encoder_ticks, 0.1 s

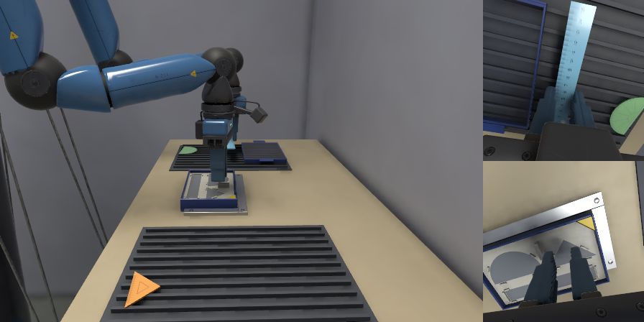R joints -19 7 93 0 -100 -153, 463 -85 61, 1 -1 -100, -15 -99 0, 21. L joints 7 10 90 0 -101 -95, 490 270 62, -2 0 -100, -100 -4 2, 23. Torso joints 807. Base. Camera 472 -848 317, 5 96 -29, 100 -5 1
1833,2133,3107,2044,907,309,21,2131,2159,3076,2046,897,969,23,807,0,0,2048

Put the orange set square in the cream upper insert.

1888,2100,3149,2043,892,357,24,2058,2142,3108,2048,864,1037,0,807,0,0,2048
